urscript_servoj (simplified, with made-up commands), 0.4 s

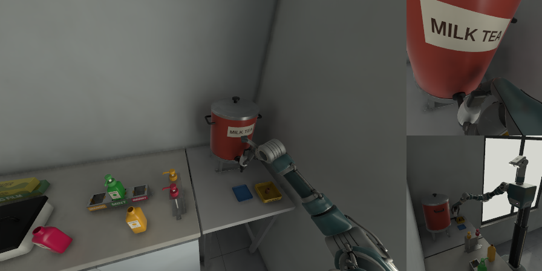R joints 14 50 -3 104 34 -74 60, 566 -381 202, 23 26 -94, 76 -65 0, 34, tips 15 22 124, 24 71 125, 6 69 125, -10 43 56, -22 41 51. Torso joints 846. Base. Camera 137 -30 723, 78 -22 -58, -28 -96 0
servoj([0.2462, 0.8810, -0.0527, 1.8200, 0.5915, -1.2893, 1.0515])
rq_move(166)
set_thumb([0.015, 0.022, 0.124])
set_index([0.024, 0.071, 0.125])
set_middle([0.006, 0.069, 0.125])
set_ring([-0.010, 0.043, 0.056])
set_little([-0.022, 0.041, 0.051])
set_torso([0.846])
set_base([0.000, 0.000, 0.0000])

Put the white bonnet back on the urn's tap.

servoj([0.2582, 0.8514, -0.0657, 1.8372, 0.5069, -1.3489, 1.1468])
rq_move(206)
set_thumb([0.017, 0.042, 0.119])
set_index([0.022, 0.059, 0.123])
set_middle([0.006, 0.060, 0.123])
set_little([-0.021, 0.041, 0.051])
set_base([0.000, 0.000, 0.0001])
